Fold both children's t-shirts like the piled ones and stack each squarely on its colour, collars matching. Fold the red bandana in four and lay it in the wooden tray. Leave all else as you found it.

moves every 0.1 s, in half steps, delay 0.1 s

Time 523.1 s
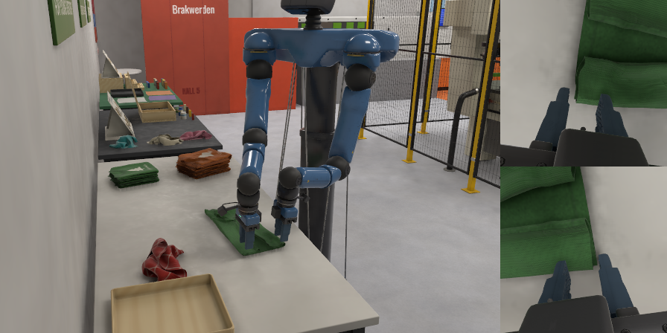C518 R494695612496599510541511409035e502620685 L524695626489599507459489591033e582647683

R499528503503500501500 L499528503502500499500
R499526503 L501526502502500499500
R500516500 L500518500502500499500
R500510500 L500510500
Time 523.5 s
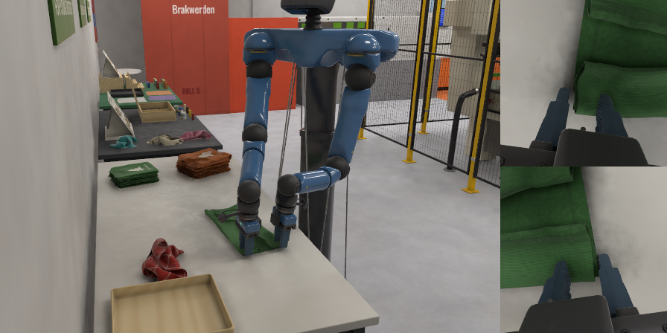C518 R493701613495599511540512409035e502615681 L524701626490599509460488591033e581647682

R501504502500500500497 L500504500
R501502502500500500509
hold
R500498500500500500490
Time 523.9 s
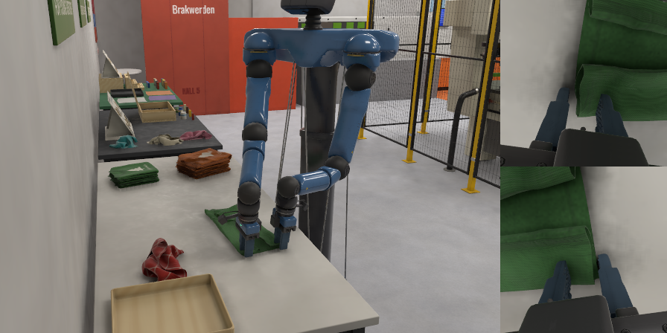C518 R494702613495599511540512409031e502613680 L524702626490599509460488591033e581647682

hold
R500500500
hold
R500498500500500500510
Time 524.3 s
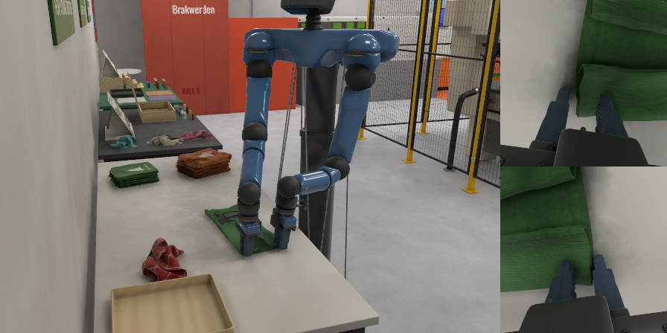C518 R494702613495599511540512409024e502613680 L524702626490599509460488591033e581647682

hold
hold
hold
hold
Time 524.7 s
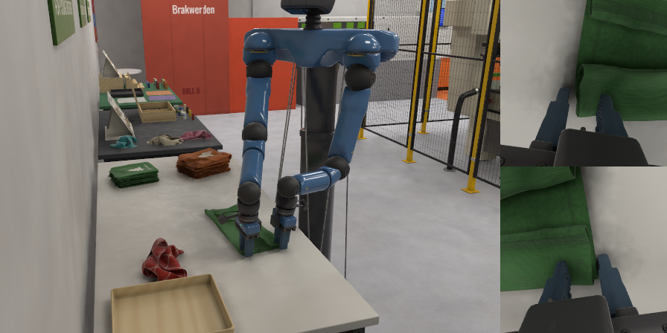C518 R494701613495599511540512409034e502613680 L524702626490599509460488591033e581647682

R500502500
R500504500 L501502502
R501504502
R501506502 L500502500
R499506503 L498502501
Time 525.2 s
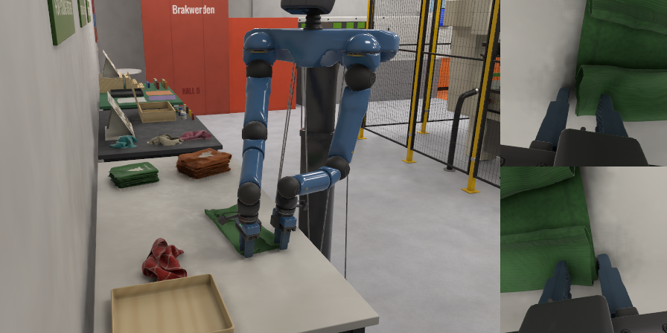C518 R494702613495599511540512409034e502612679 L524702626490599509460488591033e581647682

R498508501
L500504500
L499504498
R499508503500500500493 L498504501502500499495
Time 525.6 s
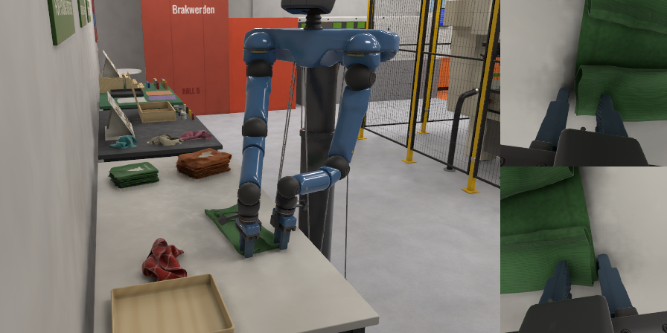C518 R494702613495599511541512409033e501608677 L524702627490599509460488591033e581647682

R498506505 L497504503
R497506508500500500490 L498504505501500502489
R495504510503500501488 L496504506
R496504512503500501490 L497504508500500500491
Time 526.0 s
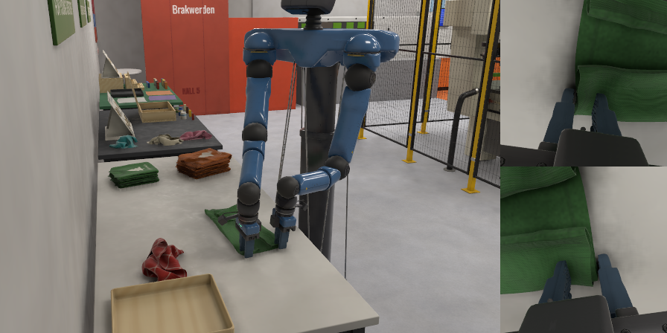C518 R493702613495599510541511409028e502614681 L524702627490599509460488591023e581647683

R495504510500500500492 L495504508
R494504513500500500491 L495502510500500500492
R493506516500500500493 L494502513500500500493
R495506515502500499495 L496506512502500499495
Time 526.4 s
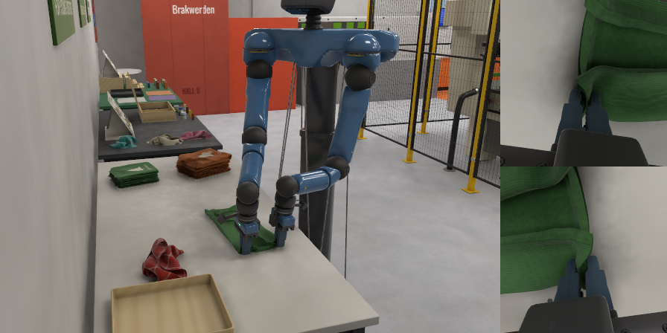C518 R492702615495599511541512409010e501619684 L523702629490599508460488591006e581647683

L498504507
hold
R499508503
hold
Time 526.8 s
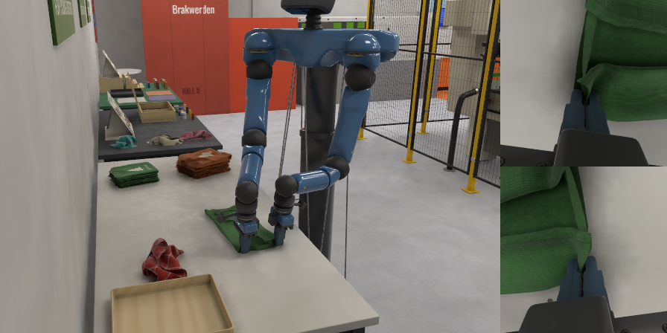C518 R492702617495599511541512409007e501621686 L522702630490599509460488591004e582648684

L500504500
hold
hold
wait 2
R498502505500500500500 L500498500
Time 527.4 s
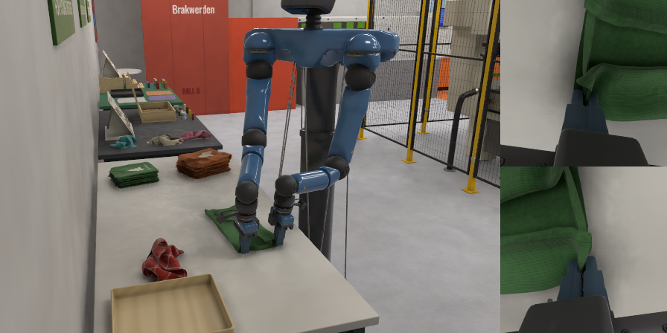C518 R492702616495599511541512409007e501621686 L522702630490599509460488591004e582648684

R498494505498500501500 L499492503498500501500
R497482508 L498480505496500501500
R497470510498500501490 L498470507496498501500
R496464512496500501500 L497464510497498503500
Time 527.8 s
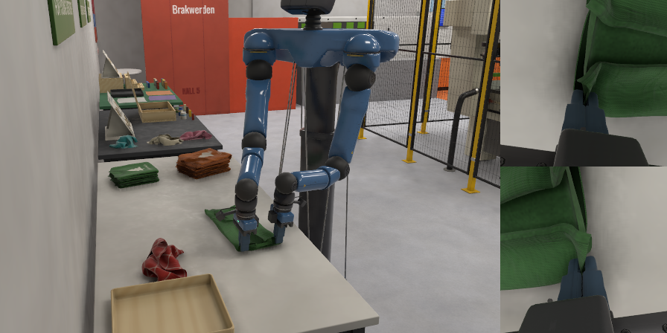C518 R491700618495599510540511409006e501625689 L522699631490599508460489591004e582648685

R495464515 L496464512495500504500
R493466516498500501500 L493466516494500502500
R493466516496500500500 L493468516494500502500
R492468518496500500500 L491468516494500502500
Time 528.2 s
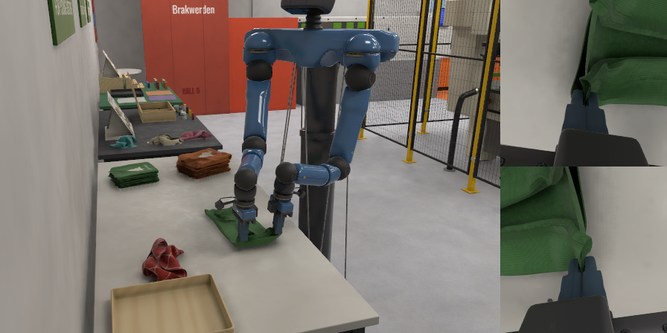C518 R490692621494600507540509409005e501630695 L521691634487599504459491591004e583649687

R491468521494500500500 L492468518493500503500
R490468523493500498500 L492468523492500501500
R490468525493500498500 L489468526492500501500
R487470528493500498500 L486468529492500501500
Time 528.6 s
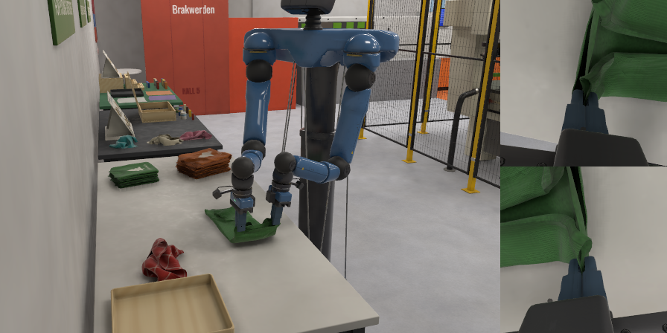C518 R488685625495600502540504409005e501636702 L519684638486599498460496591004e584650690

R486472531493500498500 L486472531492500501500
R487472533493500498500 L487474533492500501500
R486474531494500500500 L487474533493500503500
R490482525496500500500 L489480526494500502500
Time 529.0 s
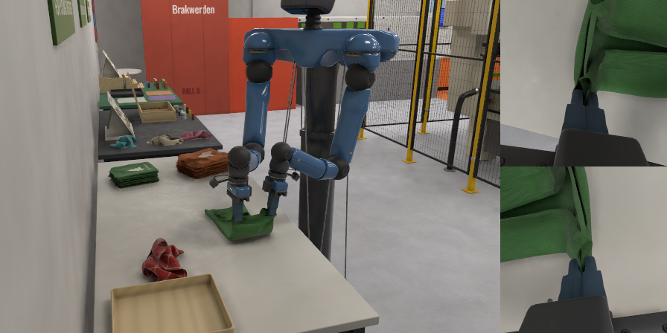C518 R485678632496600496541498409005e500641709 L516678645485598492460502591004e584651694

R493490516 L493488516
R497496508 L498494505498500501500
hold
L500500500
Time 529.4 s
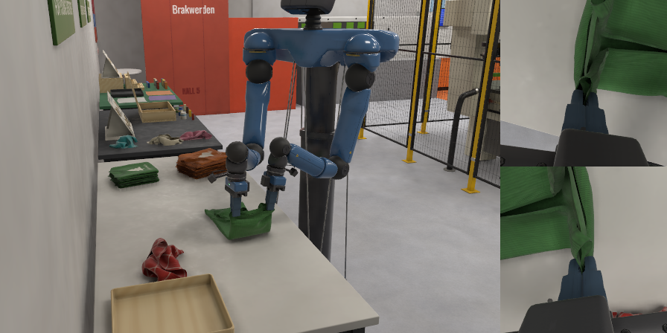C518 R484676635496600495541497409005e499643713 L515676648484598489459503591004e584651695

hold
hold
B496495501
B490487501
R499498503 B483479500
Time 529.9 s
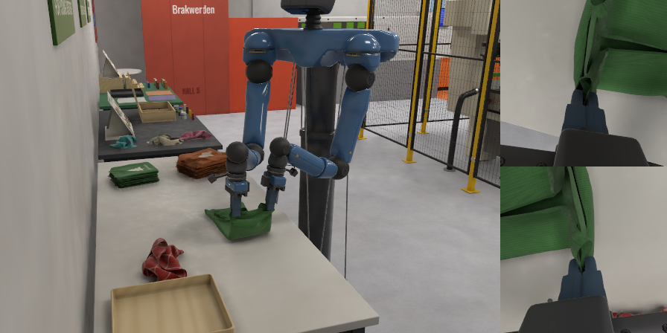C518 R484676635496600495541497409005e499643713 L514676648484598489459503591004e584651696

R497496508497500499500 B477473499
B472468500
B470465500
L501500502 B471464500
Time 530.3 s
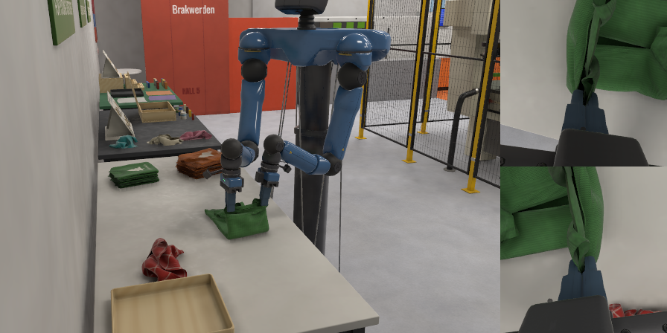C518 R478676649496600495541497409005e493643727 L508676662484598489459503591004e578651710

B472466500
B476471501
B481477500
B487484500
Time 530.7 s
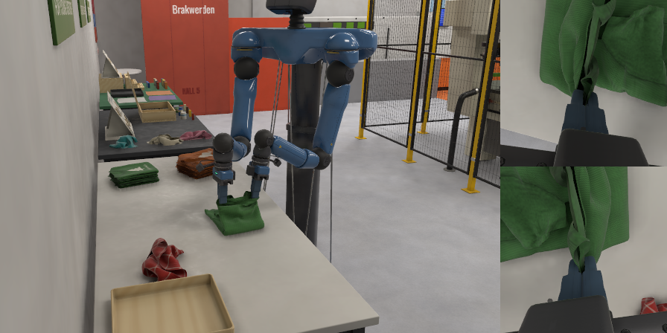C518 R470676667497600494541496409005e485643744 L500676680484598489459504591004e570651727

B493493500
hold
hold
hold
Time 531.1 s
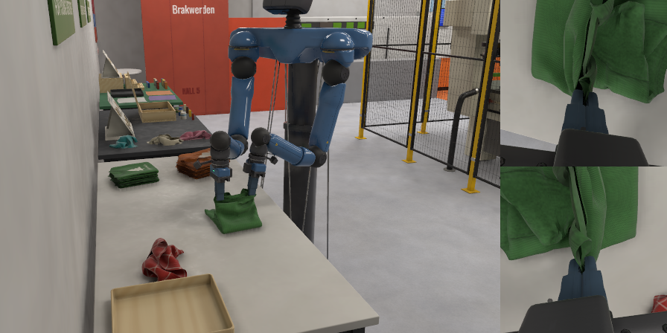C518 R467676672496600494541496409005e483643749 L498676685484598489459504591004e568651732

hold
hold
hold
hold
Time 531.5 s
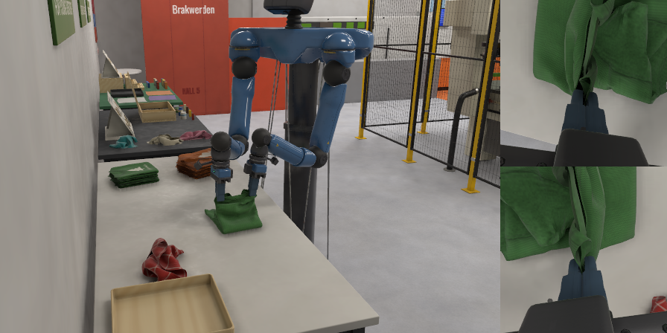C518 R468676671496600495541497409005e483643749 L498676684484598489459503591004e568651732

hold
R499500503 L499500503
R495500510497500499500 L495500510
R491500521494500496500 L492500523497500499500
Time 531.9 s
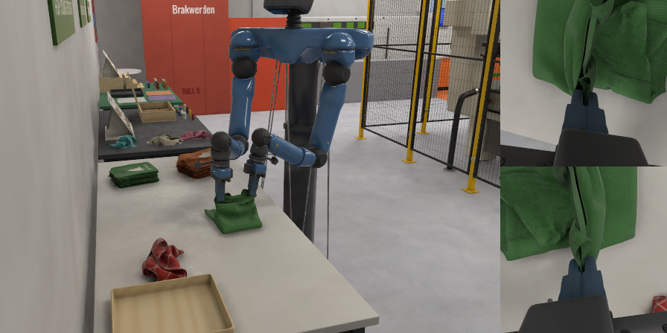C518 R468676672496600495541497409005e483643749 L498676685484598489459503591004e568651732

R487502528492500495500 L488502530497500497500
R486504531492500495500 L486504531497500497500
R486506531492500497500 L486506531497500497500
R486508529492500497500 L488508530497500497500
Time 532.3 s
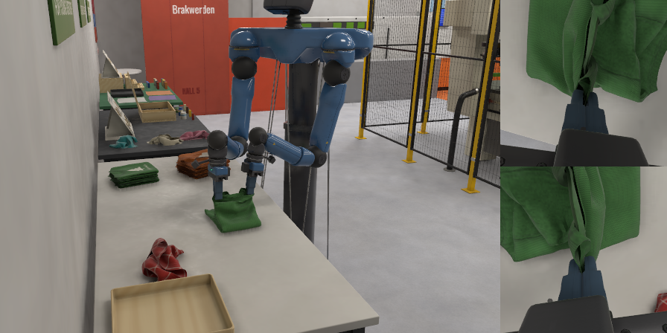C518 R465677677500599489541490409005e482646756 L496676690485598487459506591004e568651734

R487510528492500495500 L488510530497500497500
R487512528492500495500 L487510528
R489512528492500495500 L487512528497500499500
R489512526492500495500 L487512528497500497500
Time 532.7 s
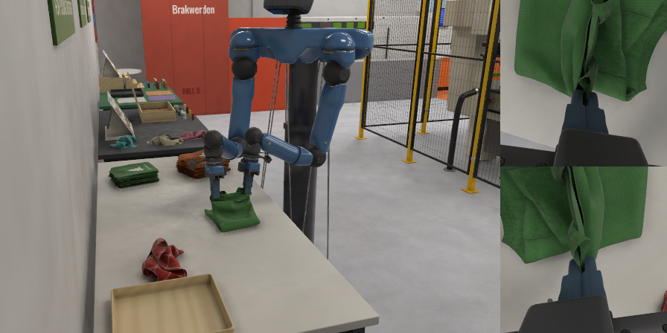C518 R462679683503599483540483410005e482649765 L493679697487598485459509591004e568651736

R489514526494500496500 L489514526496500495500
R489518526494500496500 L488516524496500495500
R488524524494498496500 L490520525496500495500
R490528523494498496500 L490524525496500495500
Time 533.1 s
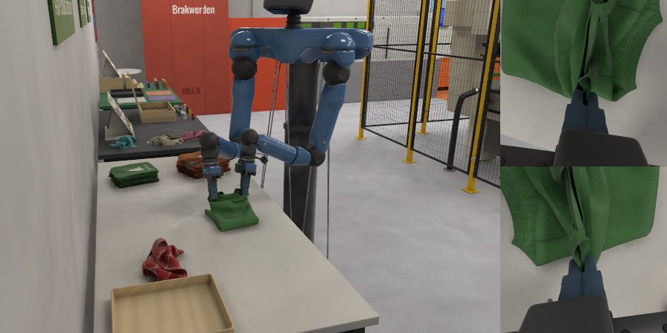C518 R460682689507597478539477411005e483651772 L490682703490598482460512591004e567651738

R490530523493500494500 L490528523496498495500
R490532523492500495500 L489530521496498495500
R492536523492500497500 L492534523496500495500
R491538521494500496500 L493536520498500494500
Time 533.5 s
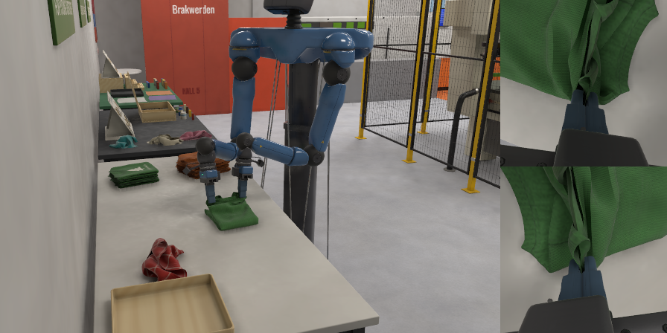C518 R457689694511596473539471413005e484653780 L488688708494598479459517590004e566651740

R492536518494500496500 L492534518498500494500
R494528513 L494524513497500497500
R497516508497500499500 L497516510497500499500
R500508504 L500508504499500498500
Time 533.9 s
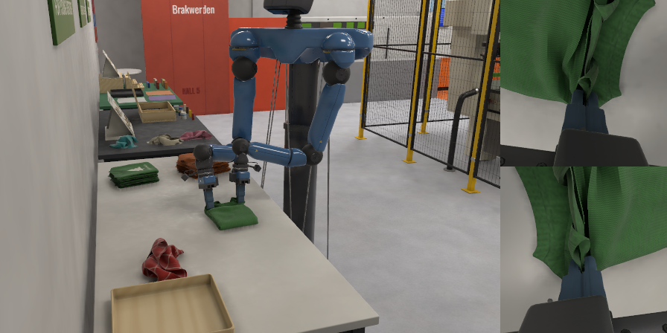C518 R456697698513594469538467414005e486654785 L486695712498597477460520589004e565651741

hold
hold
hold
hold
R499498503503500501510 L501500502503500501510
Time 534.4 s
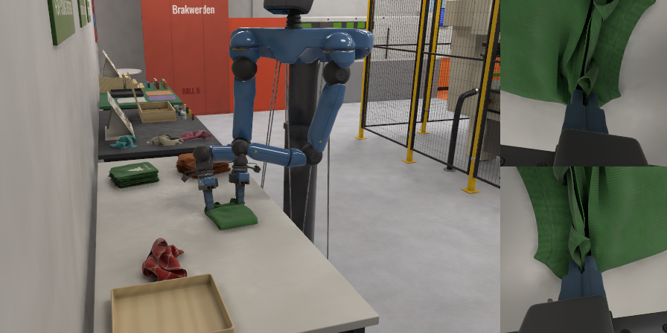C518 R455698698514594469538466414005e487654785 L486696712499597477460521589004e564651741

R498498505504500500500 L500500504505500502500
R497498508505500502516 L497500508505500502516
R495500510508500503500 L495500508505500502500
R495500510508500503500 L495500510507500502519
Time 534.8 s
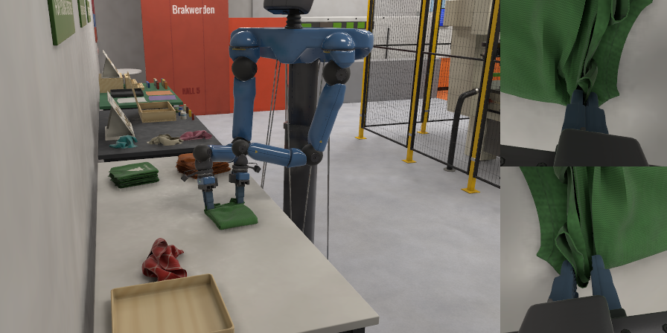C518 R455697700512595472539469413021e486654785 L485696713497598480460517590011e565651741

R494500513508500503500 L496500512508500503500
R495502515508500503500 L494502513508500503500
R493502516508500503500 L493504516510500503500
R492502518510500503503 L492504518510500505500
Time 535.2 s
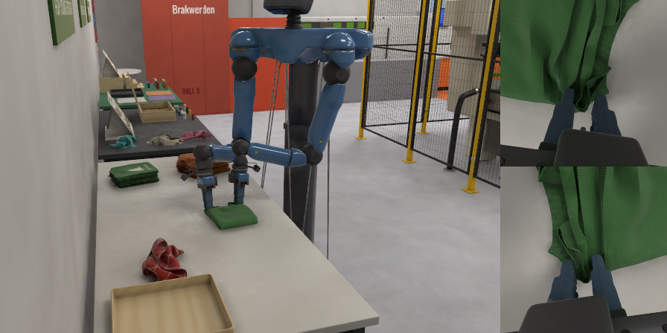C518 R454698702510597478539476411021e486654784 L484697716495599486460511591023e565651741

R490504519510500503500 L491504521508500505500
R493504520510500505500 L493506520508500503500
R494502517508500505500 L494504517510500503500
R494500513508500503500 L494500513508500505503
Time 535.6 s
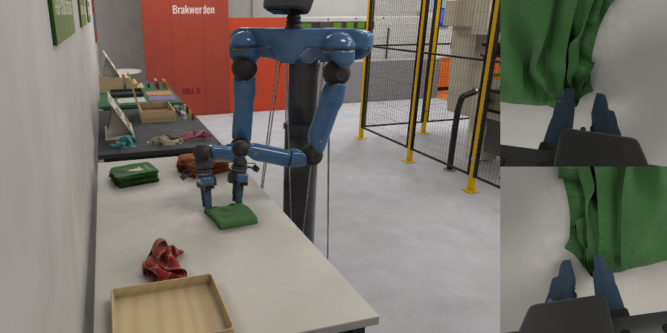C518 R452698707507599485540483410024e486654784 L483698720492599493460504591023e565651741

R495492510 L495492510
R497484508 L497486508501500504500
R498476507 L496478506500500504500
R500472504500500500503 L500474504
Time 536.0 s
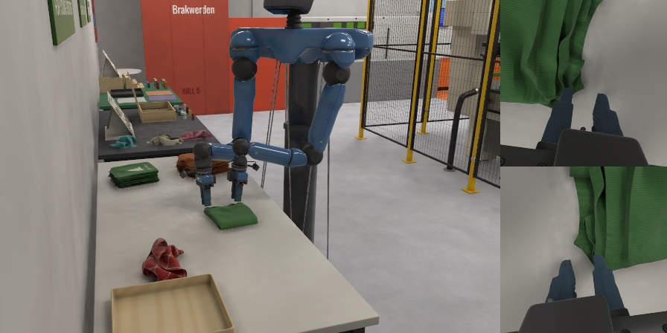C518 R451696709506599487540486409024e486654784 L481696722489599495459500591026e565651741

R500472500503500501500 L501472502499500503500
R500476496503500503504 L501476497
R504476488503500503500 L506478489501500502503
R508476482503500503500 L509478479
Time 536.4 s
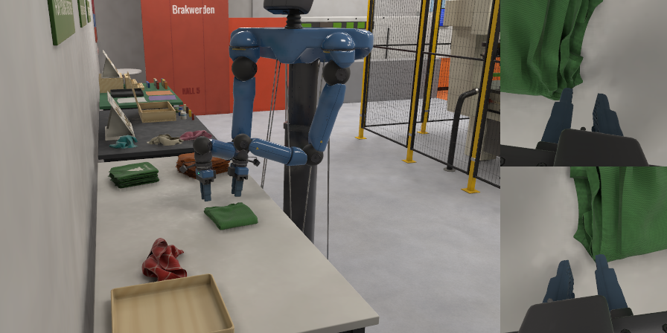C518 R451691708505599489540488409028e485653783 L482690722487599495459500591026e565651741

R511476474506500504500 L513478473503500501500
R515476466506500504500 L514478469503500501504
R517478461505500502500 L517480461
R520480458505500502503 L518480459501500502500
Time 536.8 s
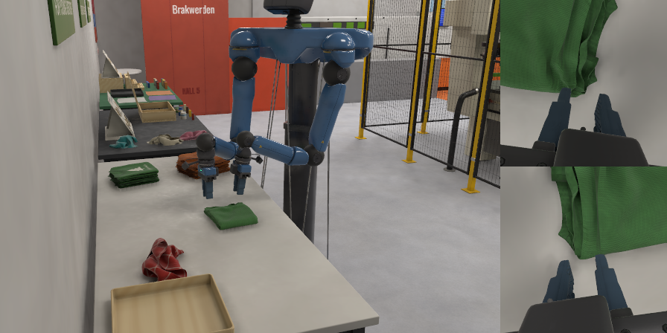C518 R454685702502600492540492409028e484652777 L485685716486599496459498591030e566651740

R519482456504500505500 L519482456
R521482455504500505504 L519484456501500502500
R521486455505500502500 L519486456503500501500
R519490456505500502500 L519490456503500501503
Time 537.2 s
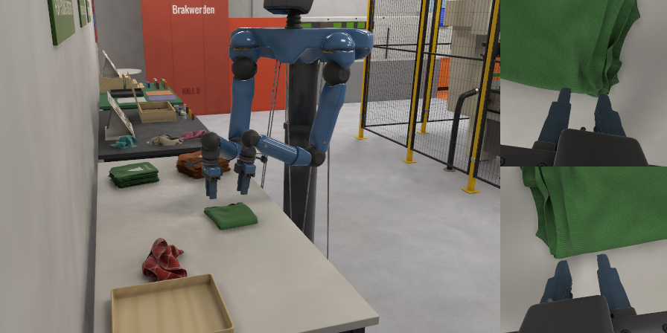C518 R458682692499600496541497409032e482650768 L489682706485599497460496591030e567651737

R516494459505500502500 L516494457503498501500
R515496462505500502500 L515498462503498501504
R516498464505500502500 L514500465504500500500
R517500466508500503504 L514500465504500500500
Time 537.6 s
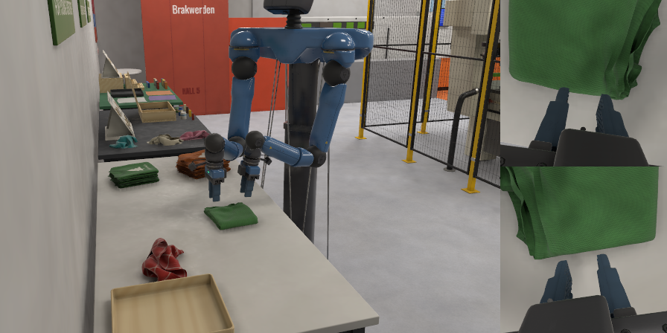C518 R462681683497600501541502409032e482647758 L493681697483599500459493591034e567651734

R517502466508500503500 L514502465506500500500
R516502464507500502505 L515504462506500500503
R516504464507500502500 L515504462504500500500
R516504464507500502507 L513504463504500500500
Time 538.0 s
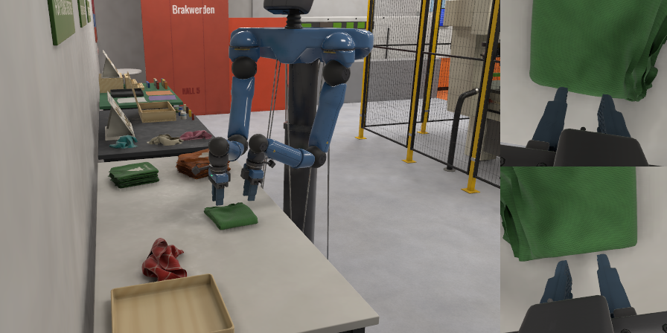C518 R465681676495600507540508409036e482643749 L496681689483598505459489591037e567650731

R516506464507500502500 L513506463506500500500
R515508462507500502500 L515510462506500500503
R515512462507500502500 L515512462504502500500
R515512466507500502500 L513512467504502499500
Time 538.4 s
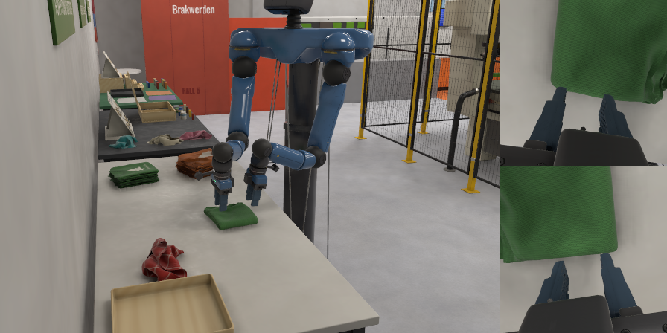C518 R469683667494599513540514410039e483637740 L499683681483598509460485590040e566649727

R512508476 L510508475504500499500
R507504484 L507504484
R503502492500500500500 L504502494
L500500500500500500500
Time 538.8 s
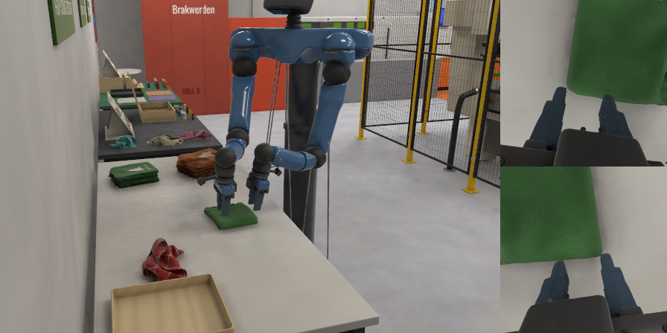C518 R471685663493598516540517410039e484632733 L501685676484598511460483590040e565648723

hold
L500500500
hold
R500504500 L500504500
R500510500503500501500 L500508500502500499497
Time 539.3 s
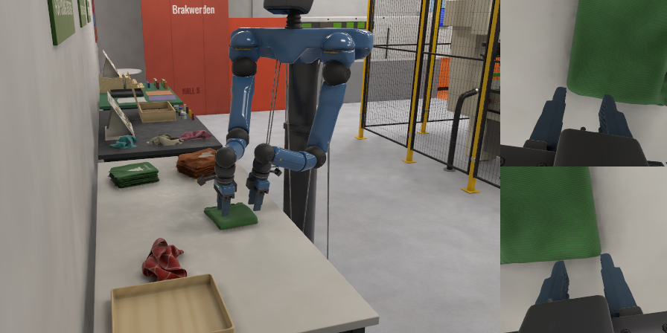C518 R471685662493598516540517410039e484631732 L501685676484598512460483590040e565648723

R500516500504500500500 L502516499504500500500
R499522498505500502497 L501522497504500500500
R499524498505500502500 L499526498506500500500
R501526497505500502500 L499526498507500502500
